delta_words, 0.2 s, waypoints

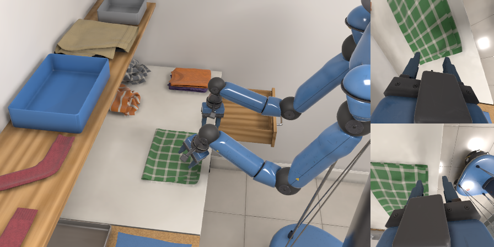R 134 1256 1587, -7 100 1, 99 7 8, 50. L 29 1203 1320, -33 86 38, 56 50 -66, 60. Base. Camera 2083, 1 62 79, 100 -2 0

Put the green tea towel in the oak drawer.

R left 1 near 3 ccw 2 L left 2 away 2 tipnear 1 cw 1 B500500500
